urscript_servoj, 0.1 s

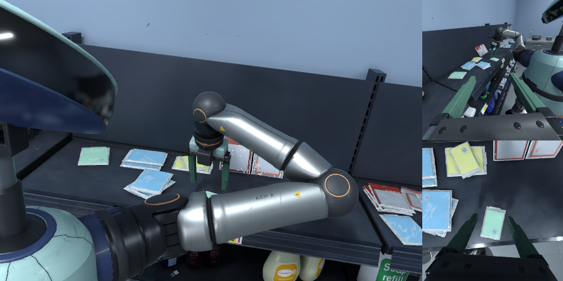R joints 68 128 -34 137 -71 99 70, 200 -452 1155, 20 -27 -94, -81 -59 0, 68. L joints 75 38 -30 88 -41 90 -37, 385 98 1317, -31 -92 -24, -95 31 3, 80. Torso joints 380. Camera -359 43 1588, 69 -60 -40, -62 -78 10
servoj([1.1942, 2.2410, -0.5913, 2.3923, -1.2332, 1.7212, 1.2278]) # right
rq_move(37) # right
servoj([1.3130, 0.6575, -0.5292, 1.5414, -0.7231, 1.5648, -0.6518]) # left
rq_move(0) # left
set_torso([0.380])

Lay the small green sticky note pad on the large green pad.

servoj([1.1910, 2.2570, -0.6331, 2.4183, -1.2612, 1.6940, 1.2811]) # right
rq_move(42) # right
